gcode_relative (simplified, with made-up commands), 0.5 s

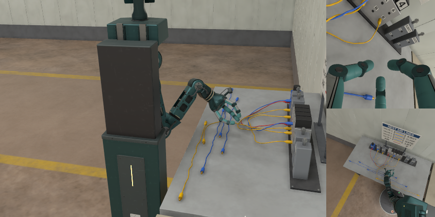R 240 -367 131, -37 -79 -49, -89 15 43, 30, tips 0 -23 152, 20 12 152, -20 12 153. Base. Camera -1319 -496 874, 87 27 -40, 28 -96 -4

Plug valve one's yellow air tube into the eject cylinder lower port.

G91 G1 X15.9 Y106.8 Z-22.5 A2.4 B-1.3 C-12.4 S29.9
